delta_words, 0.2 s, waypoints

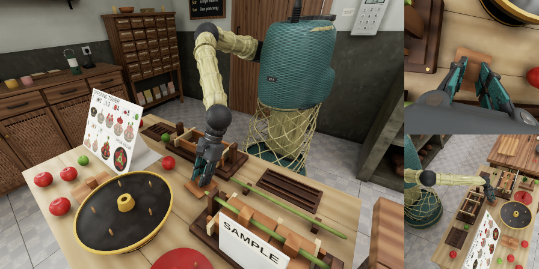R -28 495 482, -30 92 -26, -66 0 75, 28. Base. Camera 540, -3 54 84, 100 5 0

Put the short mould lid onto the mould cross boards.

R up 22 away 1 tipaway 0 close 28 B500500500
